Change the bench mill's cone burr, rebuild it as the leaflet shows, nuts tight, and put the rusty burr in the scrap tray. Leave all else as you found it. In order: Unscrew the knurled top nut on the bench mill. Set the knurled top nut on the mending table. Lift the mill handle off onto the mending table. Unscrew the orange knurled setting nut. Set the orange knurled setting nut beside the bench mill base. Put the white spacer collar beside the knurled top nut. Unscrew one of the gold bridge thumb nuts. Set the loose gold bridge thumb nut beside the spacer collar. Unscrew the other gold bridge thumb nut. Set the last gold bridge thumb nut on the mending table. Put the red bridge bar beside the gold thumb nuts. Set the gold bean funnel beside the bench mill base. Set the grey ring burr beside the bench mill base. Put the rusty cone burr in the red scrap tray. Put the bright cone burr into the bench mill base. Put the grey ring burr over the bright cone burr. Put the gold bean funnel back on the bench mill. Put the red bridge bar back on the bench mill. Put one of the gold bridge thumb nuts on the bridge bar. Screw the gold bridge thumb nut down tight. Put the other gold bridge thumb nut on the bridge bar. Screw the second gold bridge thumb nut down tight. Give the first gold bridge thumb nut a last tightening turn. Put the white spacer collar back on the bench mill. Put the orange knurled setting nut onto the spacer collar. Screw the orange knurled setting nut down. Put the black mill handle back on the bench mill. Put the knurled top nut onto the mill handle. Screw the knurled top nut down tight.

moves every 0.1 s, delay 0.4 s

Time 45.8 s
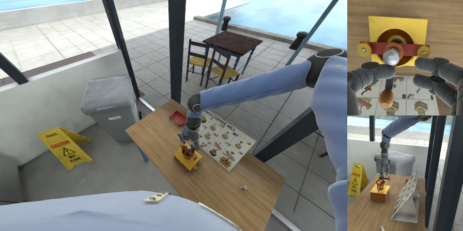C551 R524689346500600500431500572027t500475659i515524660m485524660e619555342

Rt500499501
R498499500
hold
hold
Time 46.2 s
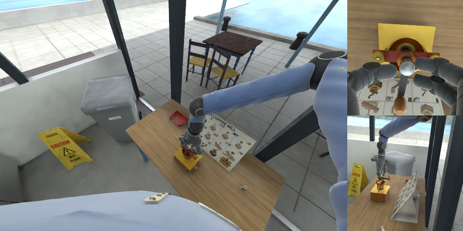C551 R525689338499600500430499572026t500476658i515524660m485524660e622556341

hold
R499499499
R499499499
hold
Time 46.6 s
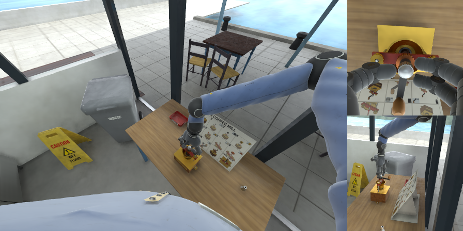C551 R525689338500600500431500572027t500475659i515524660m485524660e621557341

hold
R492499492e494499503
R484499488
R476499499
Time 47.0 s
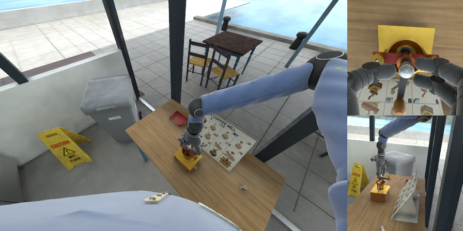C551 R525689337500600500431500572027t500475659i515524660m485524660e621557342

R475498512
R493499509
R514499500
R524499503
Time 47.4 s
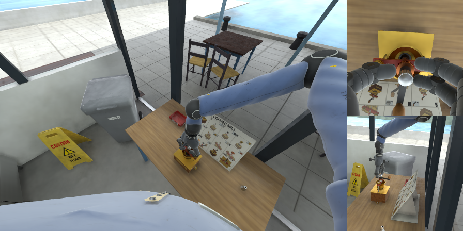C551 R521689335500600500431500572027t500475659i515524660m485524660e618556343

R523499515e522493489
R511500525t500502499
R500500525
R502499506t500503498
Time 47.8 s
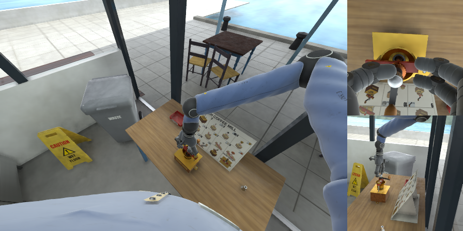C551 R521689337500600500431500572027t500474659i515524660m485524660e617557344

R509498483t500503499
R499498468t500501500
R481498469e483505508
R468499489t500499500e471504515
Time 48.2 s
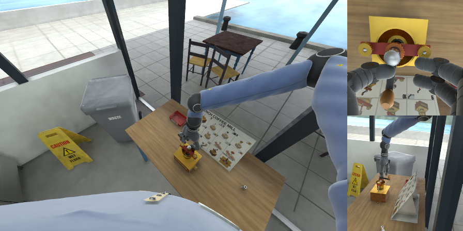C551 R524689346500600500431500572027t500474659i515524660m485524660e619555342

R470499509e474503512
R492500509e498501501
R515499501e517496491
R525499503e527496487
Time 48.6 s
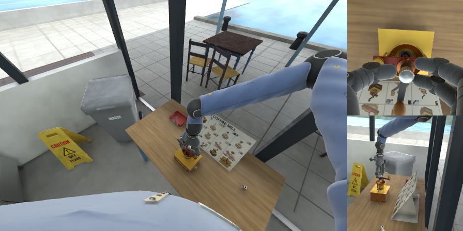C551 R521688335500600500431499572026t500476658i515524660m485524660e619556343

R524499514t500499501
R512500525t500502500
R501499526
R502499506t500503499
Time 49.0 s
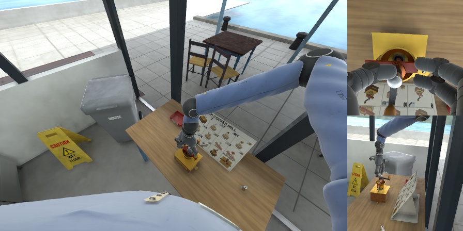C551 R521689337500600500431500572027t500474658i515524660m485524660e616556345

R508498482
R498498468e504503498
R481498469t500499500e484505508
R469499489t500499500e471505514
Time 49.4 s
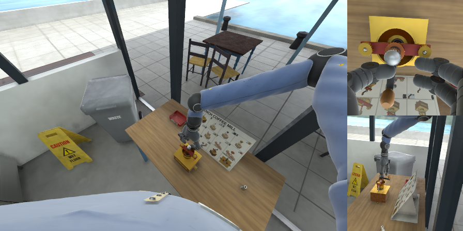C551 R524688346500600500431500572027t500474659i515524660m485524660e619554342

R471499509e476502512
R492499510
R514500501
R524497503
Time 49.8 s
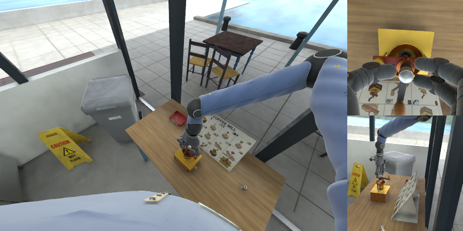C551 R521688335500600500431499572026t500475658i515524660m485524660e619556343

R524499514
R512499525t500503500
R501499525
R502499506t500503499e505496497
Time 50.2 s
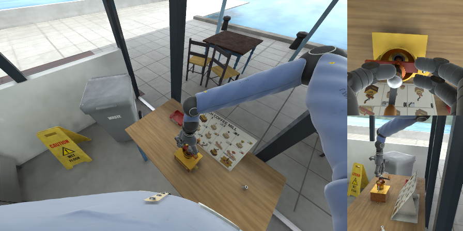C551 R521686337500600500431500572028t500474659i515524660m485524660e616554344

R508499483t500503499
R495498470t500500499
R478500471t500499500
R482498488
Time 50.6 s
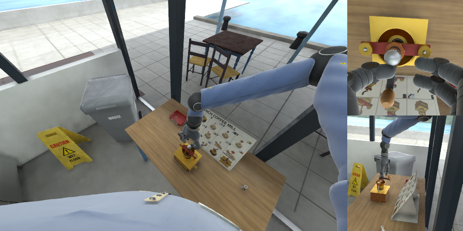C551 R524687346500600500431500572027t500475659i515524660m485524660e620553342

R499499506
R511499516e514495493
R512499518e512494495
R504499522
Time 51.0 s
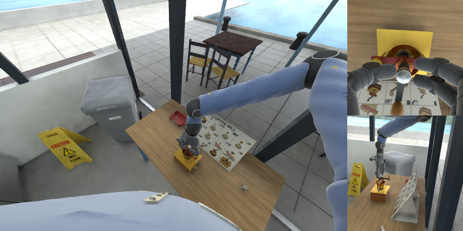C551 R521689336500600500430499572026t500475658i515524660m485524660e618557343

R497498521t500503499
R502499501
R510499480
R505499474
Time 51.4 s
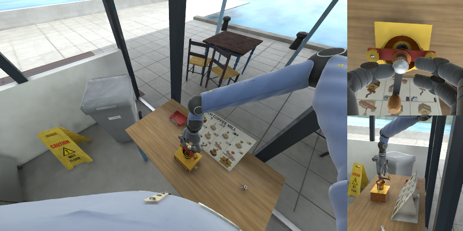C551 R525688342500600500431500572029t500473659i515524660m485524660e620554342

R494498481
R490499491
Rt500499500
hold
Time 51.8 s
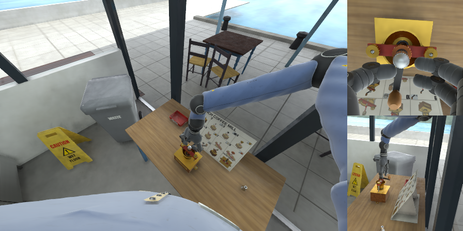C551 R528688340500600500431500572026t500475658i515524660m485524660e623554340

hold
R493499492e496499504
R485499488
R476498499
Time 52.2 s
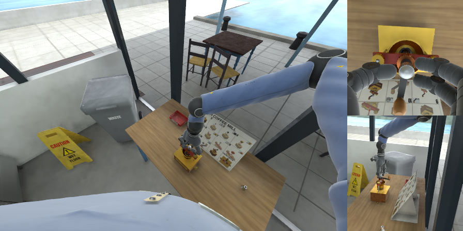C551 R525688337500600500431500572026t500475658i515524660m485524660e621555342

R475499512m500499500
R492499509
R514499501
R524499503
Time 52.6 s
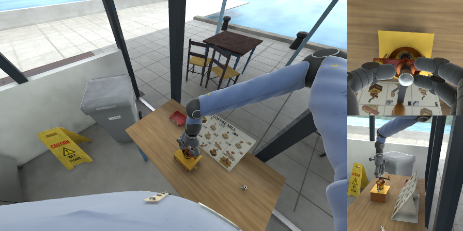C551 R521688335500600500431500572027t500475658i515524660m485524660e618555343

R523499515t500501500e522493489
R511500525
R500499525
R502499505t500503500
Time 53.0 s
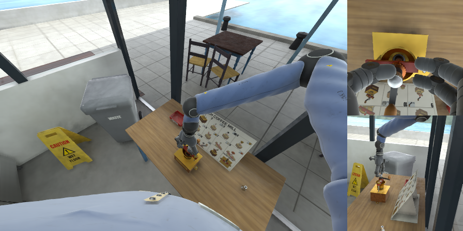C551 R521688337500600500431500572028t500474659i515524660m485523660e617556344

R510498483500502499500t500502500
R506498475500512500500t500500499
R494498479500523500500t500499500e500507500
R490499488500529500500e495508502
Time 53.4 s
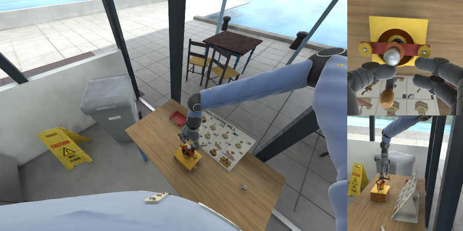C551 R524688346500600500431500572026t500475659i515524660m485523660e619554342

R493500496500528499500e500507501
R498500500500518500500e503506497
R499499500500507500500
hold
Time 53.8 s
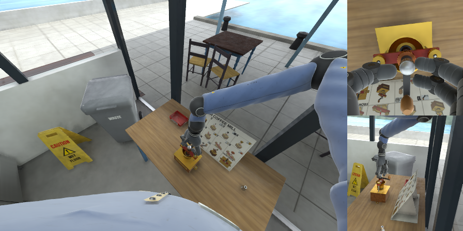C551 R525688338500600500448500585026t500475658i515524660m485523660e622556341

R499498499
Rt500504500i500495500m500496500
Rt500505500m500495500
R498499499500499500500i500495500m500495500
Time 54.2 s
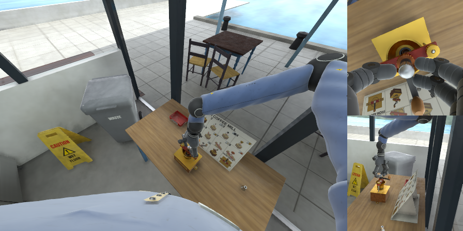C551 R525688337500600500468500595026t500475659i515524660m485523660e622558341

R499499499500498500500t500503500i500495500m500495500
Rt500503500i500495500m500495500
R499499500500499500500t500503500i500498500m500495500
R499499500500498500500t500498500i500500499m500495500
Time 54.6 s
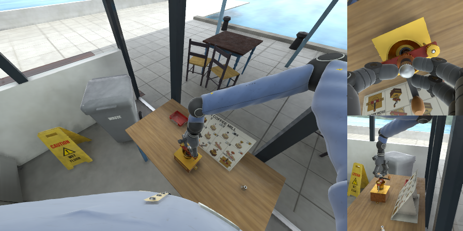C551 R525688337500600500468500595018t500479659i515520660m485520660e622558341

Rt500501499i500498499m500499500
R499500499500495499500t500504497i500495498m500498498
R499499499500479499500t500506497m500498498
R499499499500462500500i500495498
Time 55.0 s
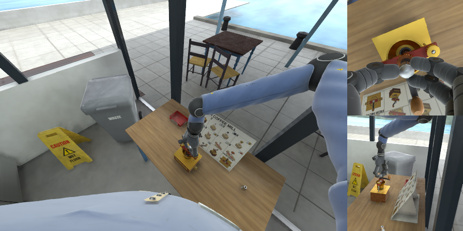C551 R525688337500600500466500594013t500481659i515517661m485515660e622558341

R499499499500453500500t500505498i500494497m500496498
R499499499501451500500t500505498i500493497m500495498e497486503
R499499500501450500500t500506497i500492496m500494497
R499499500500450500500
